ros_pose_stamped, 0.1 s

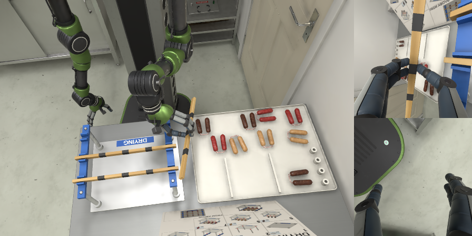R 146 -272 482, 14 -10 -99, 81 -57 17, 126, tips 0 -75 146, 12 74 147, -12 74 147. L 445 302 1013, 15 77 -62, 20 -63 -75, 11, tips 0 14 145, 12 -14 147, -12 -14 146. Base. Camera 845 383 1820, -48 -13 -87, -16 98 -6
right_pose: {position: {x: 0.1457, y: -0.2724, z: 0.4824}, orientation: {x: 0.884, y: 0.459, z: 0.040, w: 0.075}}
right_gripper: {position: 0.1261}
right_thumb: {thumb_x: 0.0000, thumb_y: -0.0749, thumb_z: 0.1456}
right_index: {index_x: 0.0115, index_y: 0.0737, index_z: 0.1467}
right_middle: {middle_x: -0.0115, middle_y: 0.0737, middle_z: 0.1467}
left_pose: {position: {x: 0.4448, y: 0.3025, z: 1.0130}, orientation: {x: -0.897, y: -0.057, z: -0.112, w: 0.424}}
left_gripper: {position: 0.0110}
left_thumb: {thumb_x: 0.0000, thumb_y: 0.0143, thumb_z: 0.1448}
left_index: {index_x: 0.0115, index_y: -0.0138, index_z: 0.1466}
left_middle: {middle_x: -0.0115, middle_y: -0.0138, middle_z: 0.1462}
base: {forward: 0.0000, left: 0.0000, turn_left: 0.000}

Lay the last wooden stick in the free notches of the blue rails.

right_pose: {position: {x: 0.1458, y: -0.2723, z: 0.4825}, orientation: {x: 0.884, y: 0.459, z: 0.040, w: 0.075}}
right_thumb: {thumb_x: 0.0000, thumb_y: -0.0748, thumb_z: 0.1456}
right_index: {index_x: 0.0115, index_y: 0.0736, index_z: 0.1468}
right_middle: {middle_x: -0.0115, middle_y: 0.0736, middle_z: 0.1468}
left_pose: {position: {x: 0.4453, y: 0.2654, z: 1.0258}, orientation: {x: -0.860, y: 0.068, z: -0.155, w: 0.481}}
left_gripper: {position: 0.0000}
left_thumb: {thumb_x: 0.0000, thumb_y: 0.0034, thumb_z: 0.1401}
left_index: {index_x: 0.0115, index_y: -0.0049, index_z: 0.1433}
left_middle: {middle_x: -0.0115, middle_y: -0.0055, middle_z: 0.1435}
base: {forward: 0.0000, left: 0.0001, turn_left: 0.000}
